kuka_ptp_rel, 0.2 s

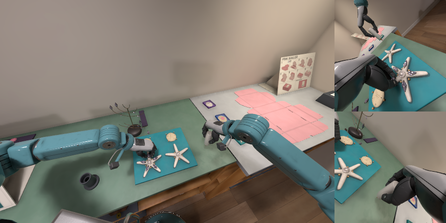R joints 47 38 -48 120 38 -78 30, 477 -126 114, 0 0 -100, 87 49 0, 21, tips 16 28 124, 22 64 126, 4 63 125. L joints 46 59 -69 124 56 -43 -1, 378 149 38, 2 -4 -100, -47 88 -5, 8, tips 15 -36 124, 21 -58 126, 4 -59 126. Torso joints 292. Base. Head 10 44. Camera 155 14 571, 71 13 -70, 18 -98 0

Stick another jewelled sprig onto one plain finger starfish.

R: GRIP(5.9)
L: PTP_REL {A1 -0.20, A2 -0.10, A3 -0.10, A4 -0.30, A5 -0.12, A6 0.26, A7 -0.17}
L: GRIP(6.0)
